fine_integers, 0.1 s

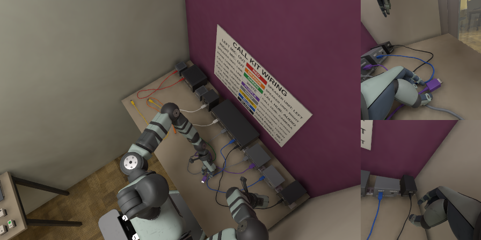R 477 -183 207, 17 16 -97, 71 -71 1, 17, tips 12 19 104, 13 60 105, 6 37 63, -8 34 56. L 356 70 13, -45 -21 -87, -43 90 0, 14, tips 13 -21 104, 13 -58 106, 6 -37 62, -9 -34 55. Base. Camera 181 -154 1411, 16 39 -91, 84 -54 -9
47722,-18268,20743,-28091,-11699,-3337,1693,1202,1903,10407,1313,6016,10489,562,3697,6261,-835,3360,5553,35637,7018,1321,5813,-25599,1512,1355,1295,-2117,10435,1290,-5764,10561,557,-3699,6223,-875,-3429,5488,0,0,0

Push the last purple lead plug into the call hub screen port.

47699,-18279,20748,-28091,-11699,-3341,1677,1250,1934,10393,1314,6017,10487,562,3708,6263,-833,3359,5563,35622,6956,1079,5824,-25610,1518,1424,1306,-2045,10435,1282,-5879,10562,554,-3704,6144,-877,-3428,5498,-1,13,1
